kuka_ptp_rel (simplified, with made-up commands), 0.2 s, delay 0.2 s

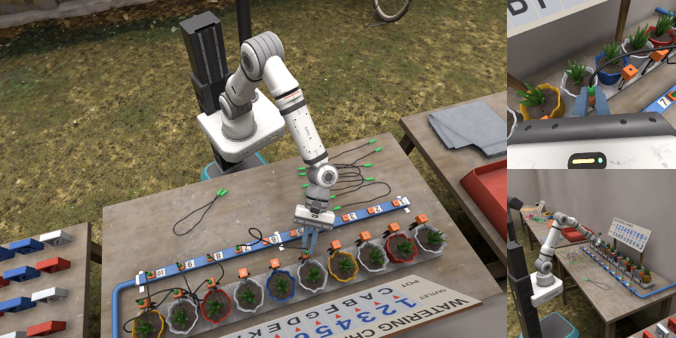R joints 1 26 106 -82 37 113, 687 -141 151, 53 -60 -59, -75 -67 1, 12. Torso joints 407. Base. Camera 802 -364 969, -45 26 -85, 56 83 -5

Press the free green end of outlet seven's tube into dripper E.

GRIP(43.5)
